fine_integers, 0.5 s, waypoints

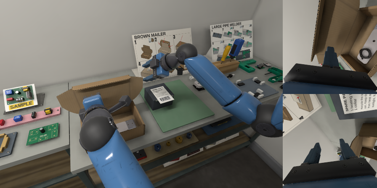R 636 -155 193, 75 16 -64, -62 52 -59, 59. L 596 124 212, 85 -33 -40, -40 6 -91, 0. Base. Camera 215 248 566, 56 -50 -66, -66 -75 1
63635,-15476,19282,-11868,19604,-3467,5948,59604,12442,21151,-13393,17879,-12442,0,0,0,0

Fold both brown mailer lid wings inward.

63732,-15458,19212,-11873,19615,-3466,5948,68011,21973,20567,-15459,19628,-13159,4191,4,1,-3
